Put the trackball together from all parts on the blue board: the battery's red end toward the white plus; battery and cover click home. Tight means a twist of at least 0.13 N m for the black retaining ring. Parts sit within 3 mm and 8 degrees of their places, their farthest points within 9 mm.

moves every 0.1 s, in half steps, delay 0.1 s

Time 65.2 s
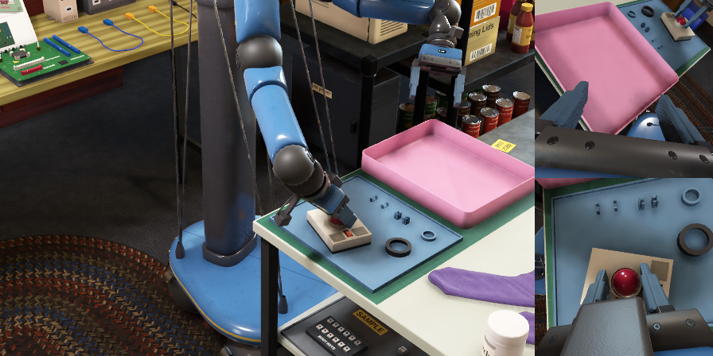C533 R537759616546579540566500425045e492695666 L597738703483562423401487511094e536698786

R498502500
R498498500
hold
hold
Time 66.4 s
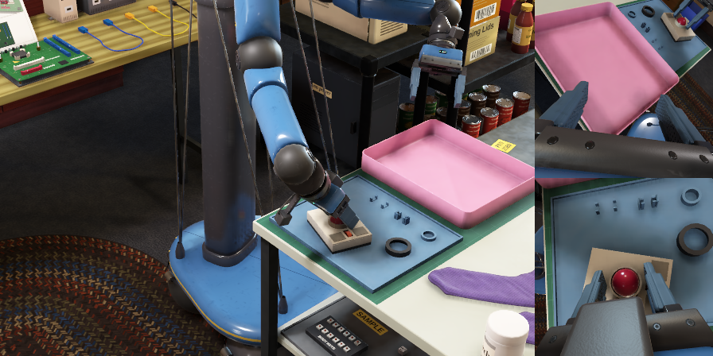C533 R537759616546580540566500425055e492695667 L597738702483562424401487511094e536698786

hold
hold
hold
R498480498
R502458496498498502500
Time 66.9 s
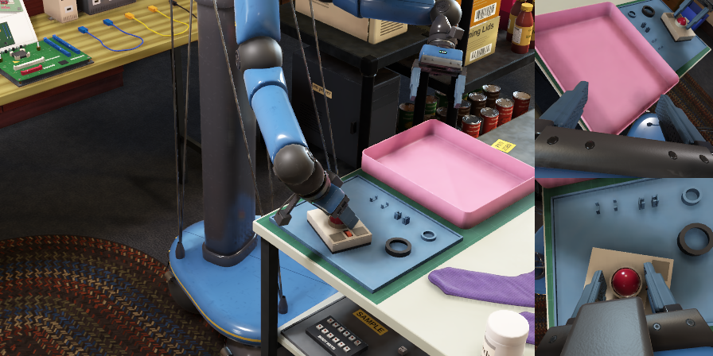C533 R537757616546580540566500425055e492695667 L597738702483562424401487511094e536698786

R518458489492494510500
R537468477483488519516
R547480471477484523500
R547492469475484523500
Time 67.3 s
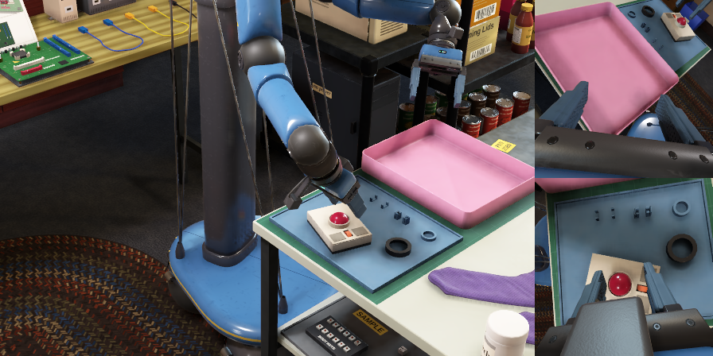C533 R545749612532589533572500431060e496694666 L597738702483562424401487511094e536698786

R547500469475484521500
R547504469475484519500
R547508471473484519500
R547518469471484519500
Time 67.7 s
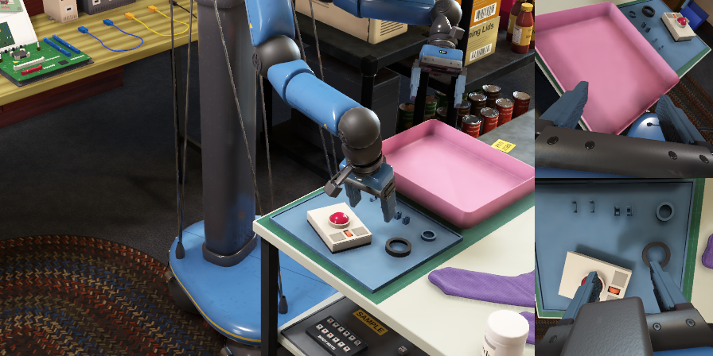C533 R554749606515597520579500439071e504692662 L597738702483562424401487511094e536698786

R545536471473484517500
R539554475477486515500
R525562483484492509500
R510560492492496504500
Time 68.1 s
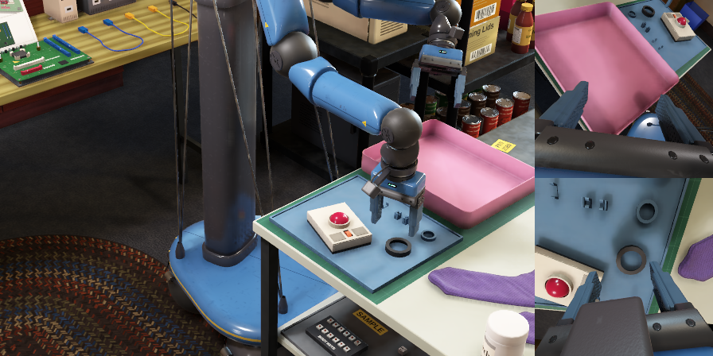C533 R564758601501600503585501448071e512689659 L597738702483562424401487511094e536698786

R500548498
R498532498498500500500
R496516500
hold
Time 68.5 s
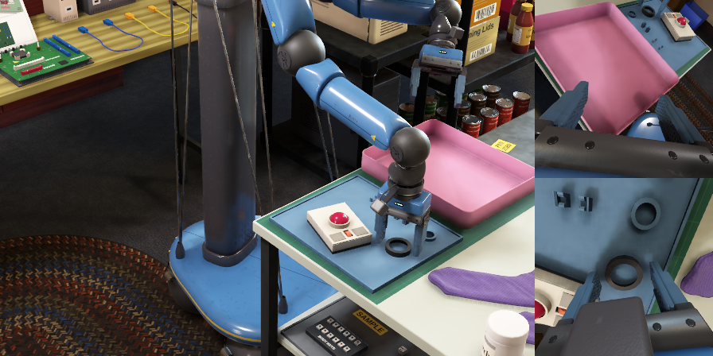C533 R565767600500600500586501449071e513688658 L597738702483562424401487511094e536698786

hold
hold
R498504498500500498460
R498504498500500498460
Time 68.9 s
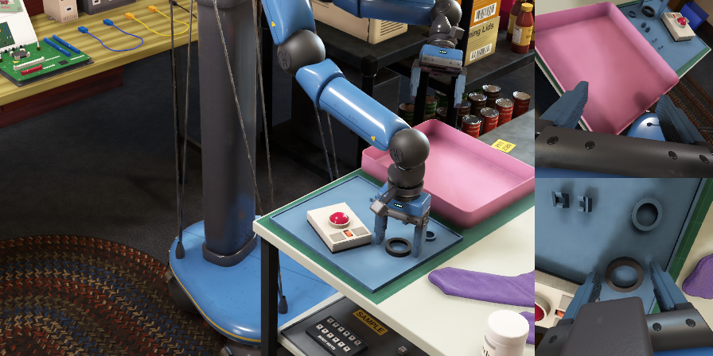C533 R565767600500600500586500449071e513688658 L597738702483562424401487511094e536698786

R498502498500500500460
hold
R498502500500500500460
R498502500500500498490
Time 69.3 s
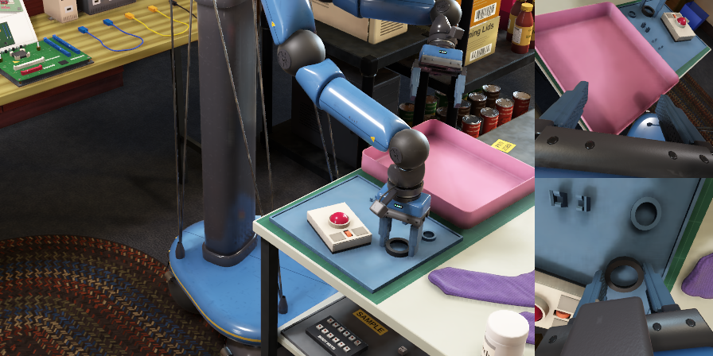C533 R565767600500600500586500449052e513688658 L597738702483562424401487511094e536698786

R498502500500500498490
R498502500500500500490
hold
hold
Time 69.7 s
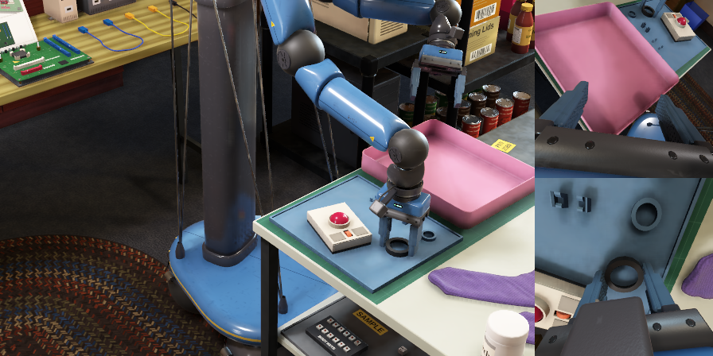C533 R565767600500600500586500449052e513688658 L597738702483562424401487511094e536698786

R498502498
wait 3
R496484500
R494462500500498500500
R484442505500492500500
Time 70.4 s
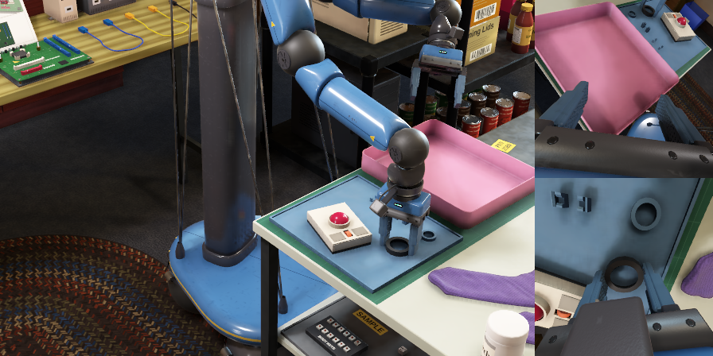C533 R565764600500600500586500449052e512689659 L597738702483562424401487511094e536698786

R470434513502486500500
R451444522502476500500
R437462528500470500500
R431482530500468500500
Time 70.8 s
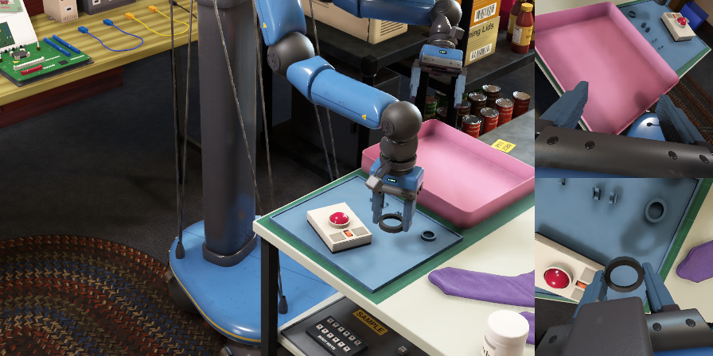C533 R557751604501600500592499462052e504694667 L597738702483562424401487511094e536698786

R431496530502466500500
R435506528502468502500
R441510524500472502500
R449514520500476500500
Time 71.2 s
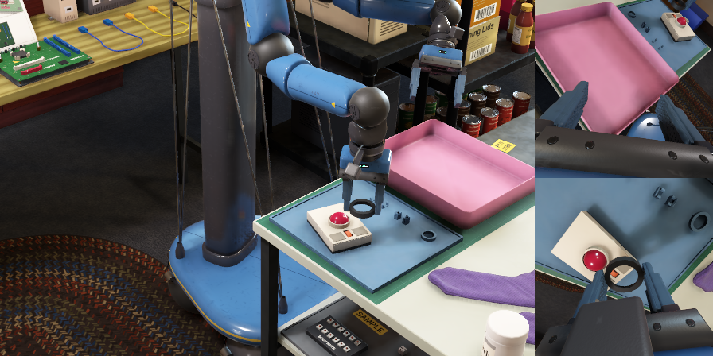C533 R542750611500600500599500487052e496697676 L597738702483562424401487511094e536698786

R457518519500480500500
R472522513500486500500
R484522505500492500500
R492516500
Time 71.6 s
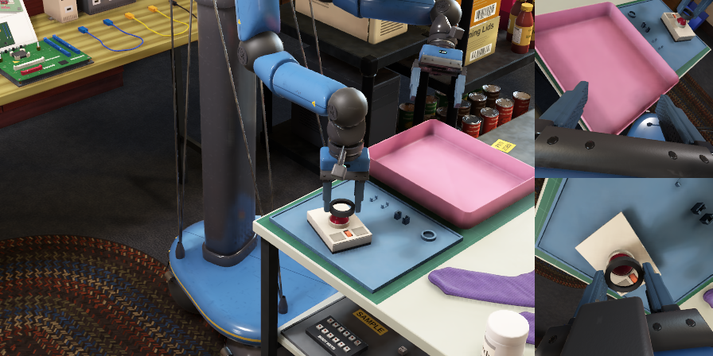C533 R536754614501600500600499498052e492698681 L597738702483562424401487511094e536698786

hold
hold
hold
R498508500502500500500
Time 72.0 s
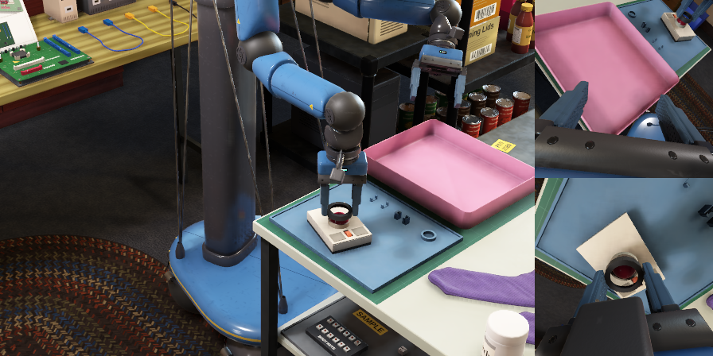C533 R535755614500600500600500499052e492698681 L597738702483562424401487511094e536698786

R498516502502500498500
R498518500502500498500
R498516498
R498514498
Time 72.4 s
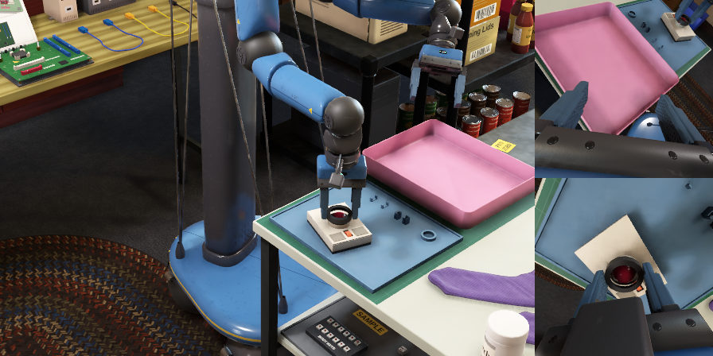C533 R535758614501600502600499499052e492698681 L597738702483562424401487511094e536698786

R498512500
R498512500
R498510500500506500500
R498506498500544500500
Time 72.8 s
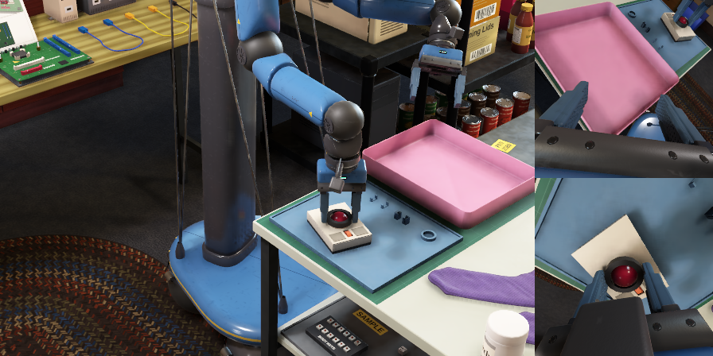C533 R536760614501600501600500497052e492698681 L597738702483562424401487511094e536698786

R498506500502582500500
R498506500502600500500
R498508500502602500500
R498508498502604500500
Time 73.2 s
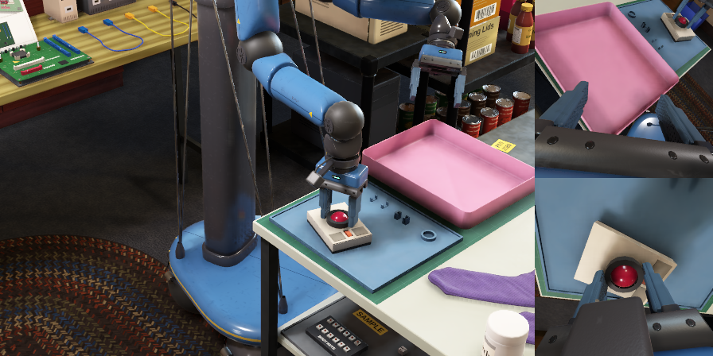C533 R535760614501600501575500434052e492698681 L597738702483562424401487511094e536698786

R498508498502604500500
R498508498502604502500
R498508498502604502500
R498508498504604500500
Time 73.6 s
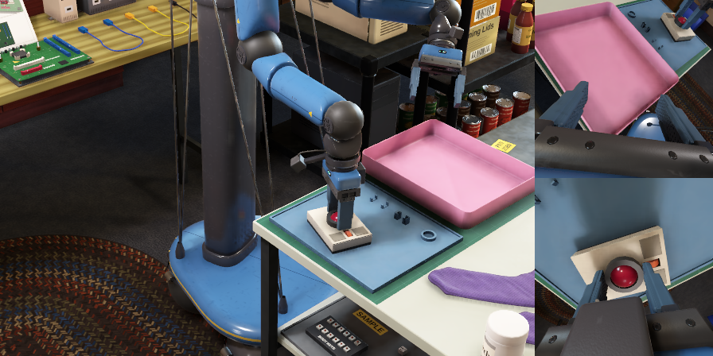C533 R535760614501600500497500400052e492698681 L597738702483562424401487511094e536698786

R498506498504604500500
R498506498504604502500
R498506498504604500500
R496506498504604500500
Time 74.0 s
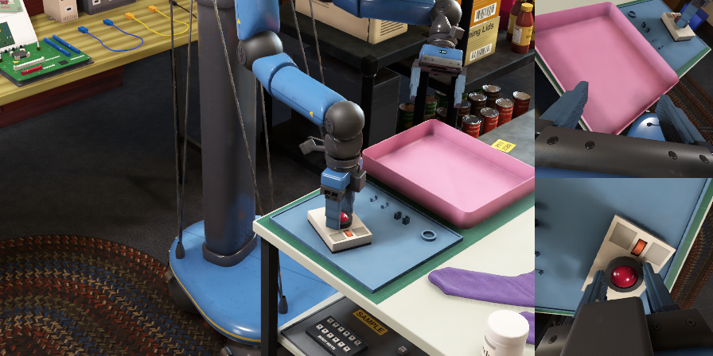C533 R536760614500600500434500424052e492698681 L597738702483562424401487511094e536698786

R496506498504604500500
R496506498502604500500
R496506498502604500500
R496506498502604500500
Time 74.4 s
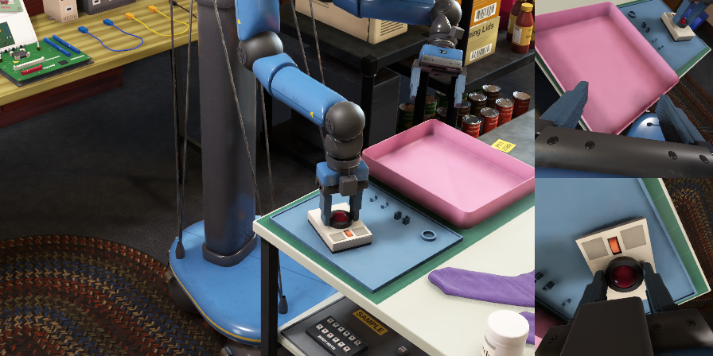C533 R536760614500600501400500493052e492698681 L597738702483562424401487511094e536698786

R496506498502604500500
R496506498502604500500
R494504498502604500500
R494504498502604500500
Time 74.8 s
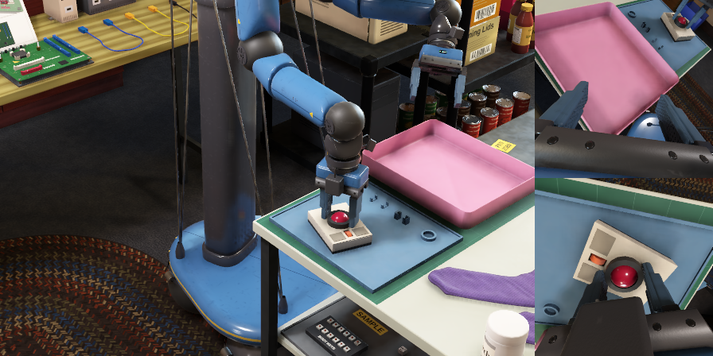C533 R536760614501600501424500565052e492698681 L597738702483562424401487511094e536698786

R496504498502604502500
R496502498502604502500
R496502498502596502512
R496500498502558502500
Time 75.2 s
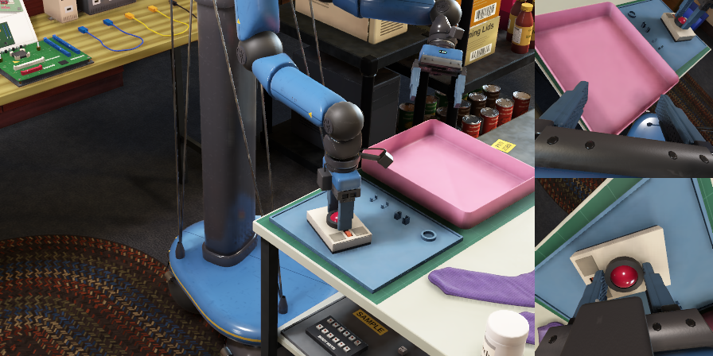C533 R536760614501600501491499600052e492698681 L597738702483562424401487511094e536698786

R496500498502520500500
hold
hold
hold
hold
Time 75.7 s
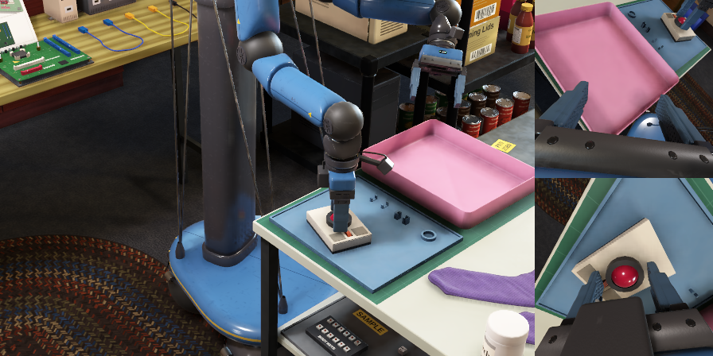C533 R535760614501600502500498600064e492698681 L597738702483562424401487511094e536698786

hold
R500504500
hold
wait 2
R498502498500458500500
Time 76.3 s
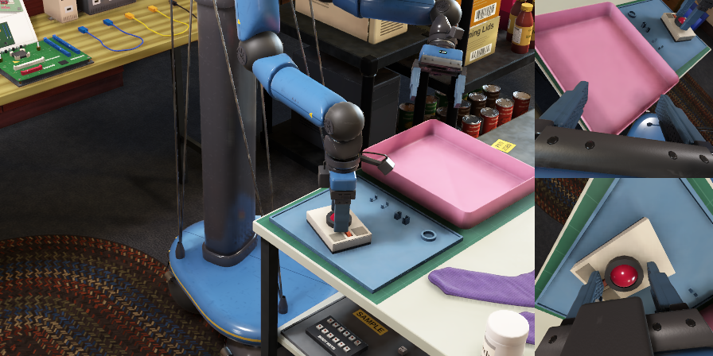C533 R536760614501600502500498600064e492698681 L597738702483562424401487511094e536698786

R498502498498416498500
R496502498498402498500
R496502500500400498500
R498502500500400498500
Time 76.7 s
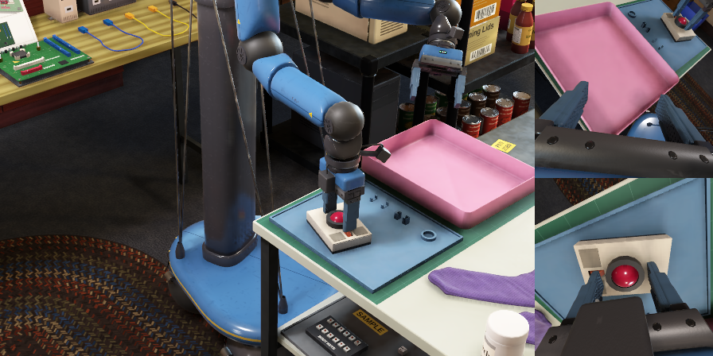C533 R536760614501600501435500576064e492698681 L597738702483562424401487511094e536698786

R498504498500408498460
R498504498500440500460
R498502500500476500460
hold
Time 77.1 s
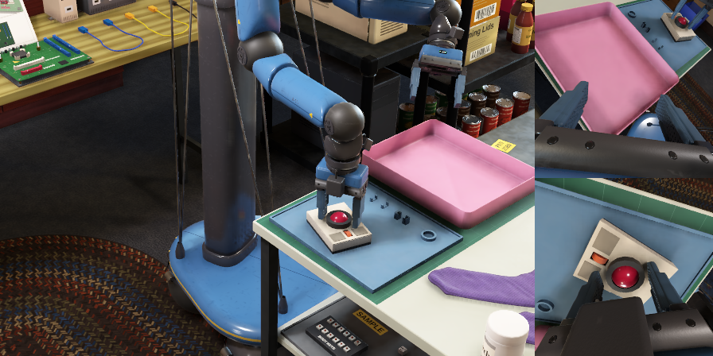C533 R536760614501600502408500539062e492698680 L597738702483562424401487511094e536698786

R496502500500500500460
R498502498500500500460
R498502498500500500490
R498502498498500498490
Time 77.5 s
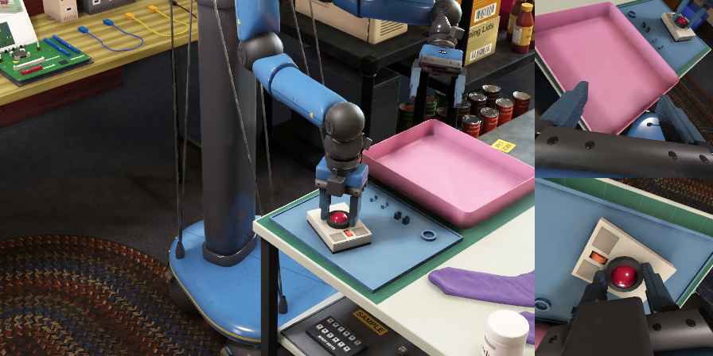C533 R536760614500600502408500539051e492698680 L597738702483562424401487511094e536698786

R498502498498500498490
R498502498500500500500
hold
R498502498
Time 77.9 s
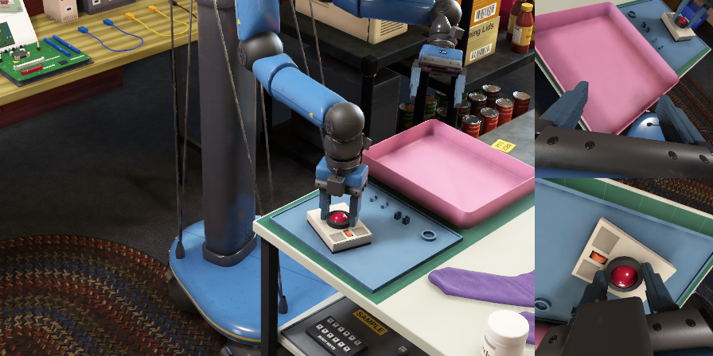C533 R536760614501600502408500539051e492698681 L597738702483562424401487511094e536698786

R498502498500506500500
R498502498500532500500
R498504498500556500500
R498504498500558500500
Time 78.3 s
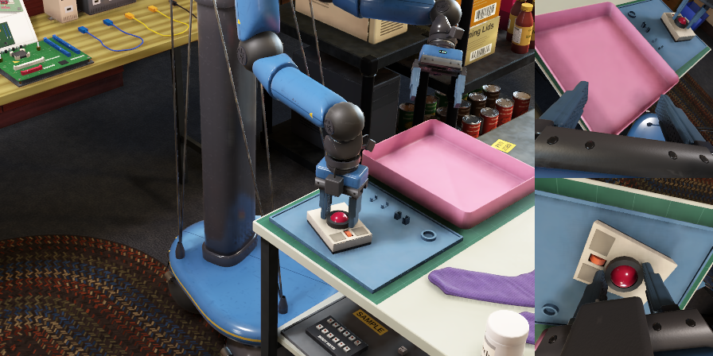C533 R536760614501600502419500559051e492698681 L597738702483562424401487511094e536698786

R498506498500548500500
R498506498500544500500
R498508498500544502500
R498508498500542502500
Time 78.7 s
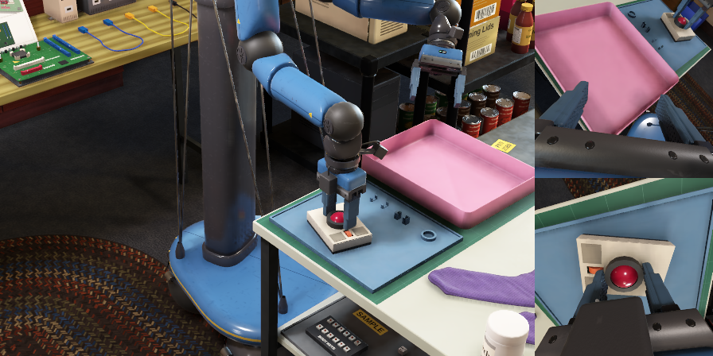C533 R536760614501600501445499584051e492698681 L597738702483562424401487511094e536698786

R498508498500542500500
R498510498502542500500
R498510498502542502500
R498512500502544502500
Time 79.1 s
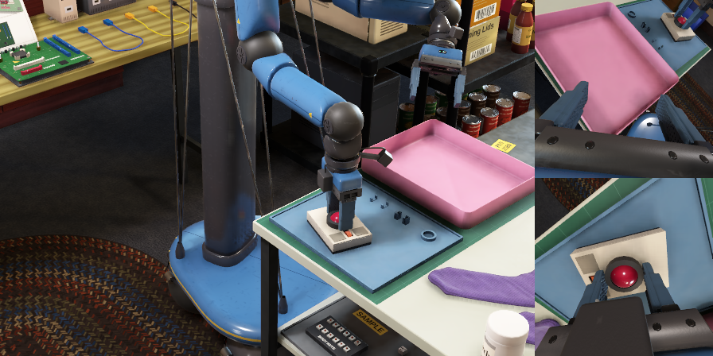C533 R536760614501600501475499597051e492698681 L597738702483562424401487511094e536698786

R498512500502544502500
R498512500502542502500
R496512500502542500500
R496512500502544500500
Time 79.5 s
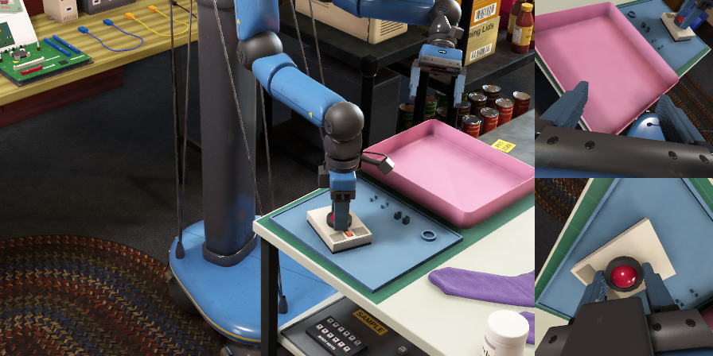C533 R536760614502600501508499600051e492698681 L597738702483562424401487511094e536698786

R498512500502544502500
R498512500502544502500
R496504498500498500500
hold
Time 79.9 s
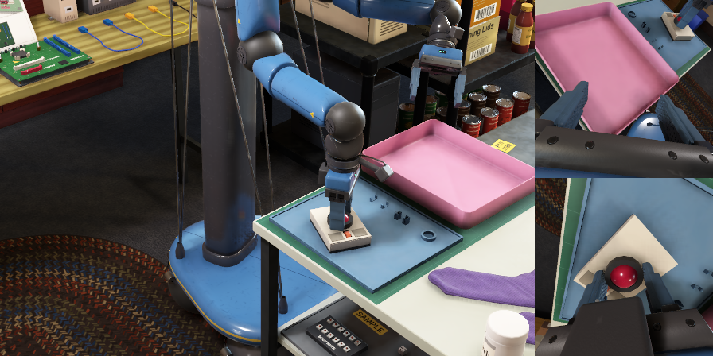C533 R536760614501600500523500597051e492698681 L597738702483562424401487511094e536698786

hold
hold
hold
R496508498500506500500
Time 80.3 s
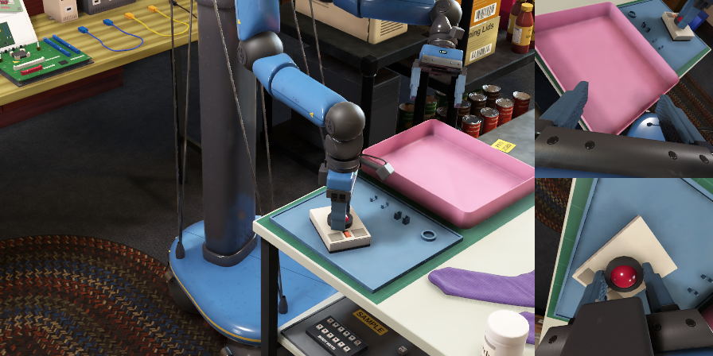C533 R536760614501600500523500597051e492698681 L597738702483562424401487511094e536698786

R496512498500516500500
R496512498500524500500
R496512498500528500500
R494512498500520500500
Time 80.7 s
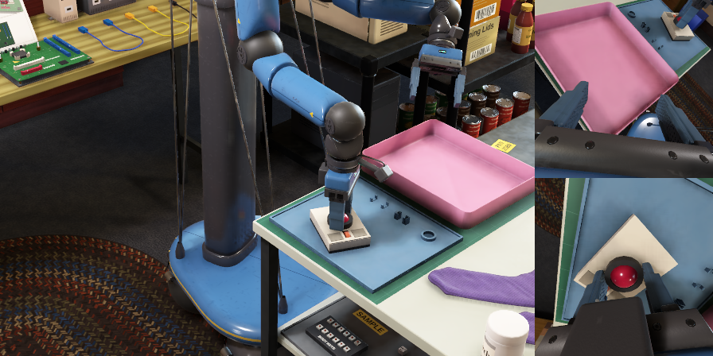C533 R536760614501600500537500593052e492698681 L597738702483562424401487511094e536698786

hold
R494512500
R494512500502506500500
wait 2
R496508500
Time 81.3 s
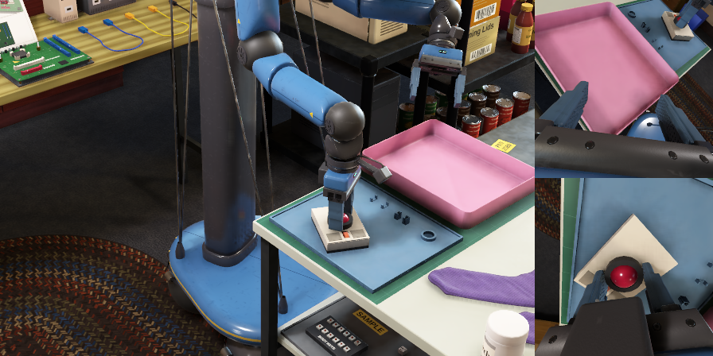C533 R536760614501600500539500592051e492698681 L597738702483562424401487511094e536698786

R494504498502506500521
R494502498
hold
hold
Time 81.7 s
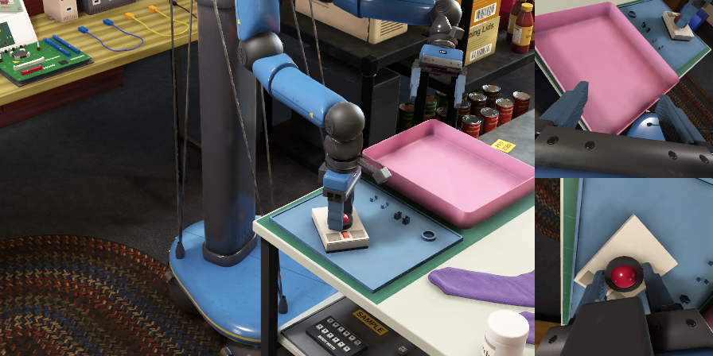C533 R536760614501600500541499591052e492698681 L597738702483562424401487511094e536698786

hold
hold
R498500500
R498482500
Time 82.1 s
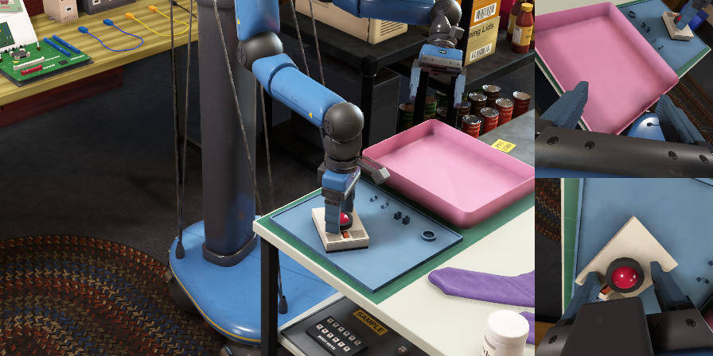C533 R536760614501600501541499591072e492698681 L597738702483562424401487511094e536698786

R498460502498500498500
R492444508490500494500
R485440516480500487500
R481452523474500485500
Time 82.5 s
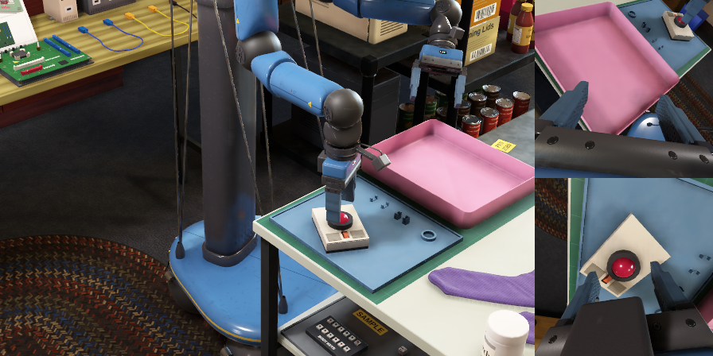C533 R535750615504600495541503591072e488698687 L597738702483562424401487511094e536698786

R481466525473500483500
R483478521473500483500
R485486518476500485500
R488494514482500489500
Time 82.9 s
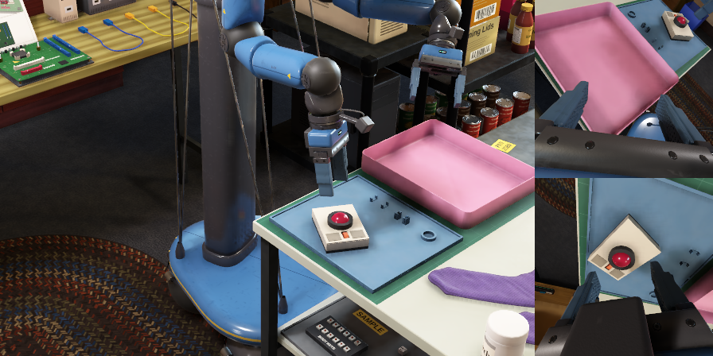C533 R532742620516595475543516589072e479697704 L597738702483562424401487511094e536698786

R492500508488500494500
hold
hold
R496502498
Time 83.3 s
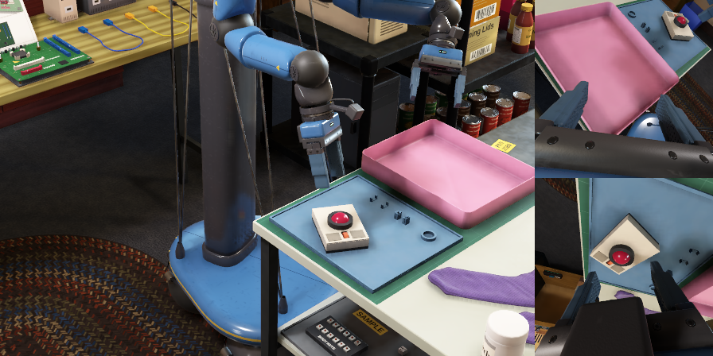C533 R531741622520593468543521588072e476696708 L597738702483562424401487511094e536698786

hold
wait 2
R494504498
hold
hold
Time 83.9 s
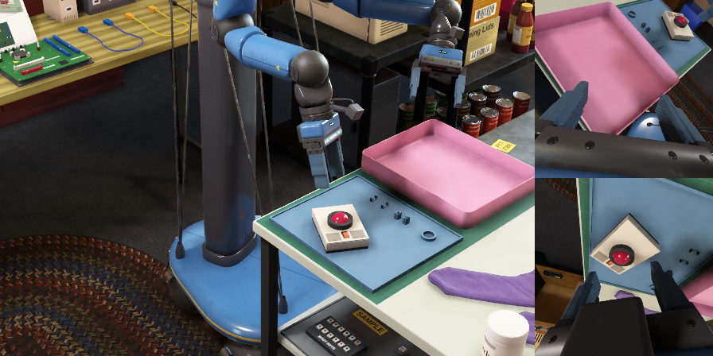C533 R531742622520593468543521588072e476696708 L597738702483562424401487511094e536698786

R496502500
hold
hold
hold
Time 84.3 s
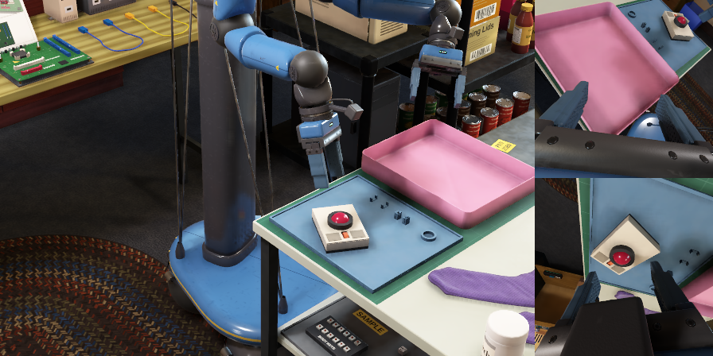C533 R531742622520593468543521588072e476696708 L597738702483562424401487511094e536698786

hold
hold
hold
hold
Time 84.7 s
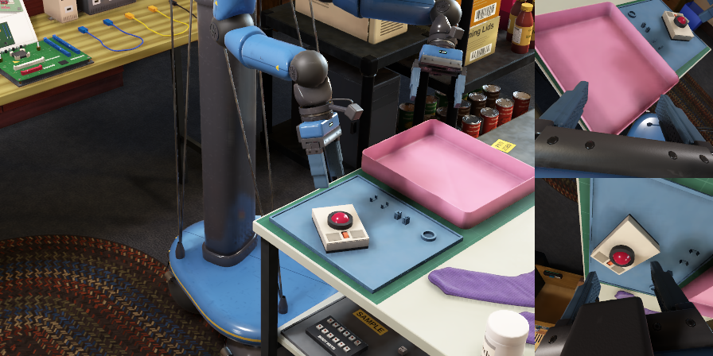C533 R531742622520593468543521588072e476696708 L597738702483562424401487511094e536698786

done
